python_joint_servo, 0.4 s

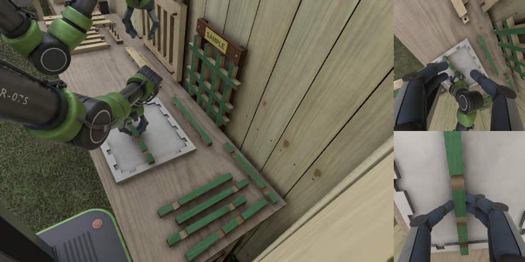R joints -42 27 50 27 -105 42, 412 146 41, 3 3 -100, 100 0 3, 16, tips 0 -16 144, 12 17 146, -12 17 146. L joints 17 17 119 34 -107 143, 531 302 342, 0 0 -100, 78 -62 0, 40, tips 0 29 145, 12 -28 147, -12 -28 147. Torso joints 752. Base. Camera 228 -459 721, 43 53 -73, 84 -53 11
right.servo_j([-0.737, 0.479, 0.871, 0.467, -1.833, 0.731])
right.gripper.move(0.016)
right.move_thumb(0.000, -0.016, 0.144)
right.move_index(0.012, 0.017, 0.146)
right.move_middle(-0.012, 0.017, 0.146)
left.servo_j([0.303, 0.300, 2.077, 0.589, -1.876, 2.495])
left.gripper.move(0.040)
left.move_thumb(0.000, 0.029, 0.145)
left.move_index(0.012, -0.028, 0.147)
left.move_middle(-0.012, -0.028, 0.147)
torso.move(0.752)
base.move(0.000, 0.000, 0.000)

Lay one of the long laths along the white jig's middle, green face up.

right.servo_j([-0.741, 0.525, 0.770, 0.450, -1.805, 0.727])
right.gripper.move(0.001)
right.move_thumb(0.000, 0.003, 0.136)
right.move_index(0.012, 0.001, 0.140)
right.move_middle(-0.012, 0.001, 0.140)
left.servo_j([0.302, 0.300, 2.076, 0.588, -1.875, 2.496])
left.move_thumb(0.000, 0.030, 0.145)
left.move_index(0.012, -0.029, 0.146)
left.move_middle(-0.012, -0.029, 0.146)
